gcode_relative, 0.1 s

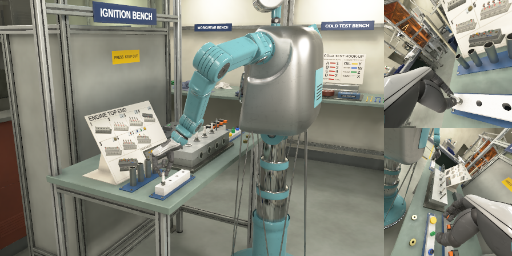R 268 -398 263, -1 0 -100, 50 87 0, 39, tips 15 19 124, 24 73 125, 7 73 125. L 285 485 83, 0 0 -100, -77 -64 0, 0, tips 15 -35 124, 17 -55 125, 6 -44 68. Base. Camera -394 1513 572, 46 -85 -25, -88 -48 0

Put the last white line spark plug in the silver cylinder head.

T1 G91 G1 X4.8 Y16.6 Z-4.5 A0.0 B0.0 C5.1 S40.1
T2 G91 G1 X-0.1 Y0.0 Z2.0
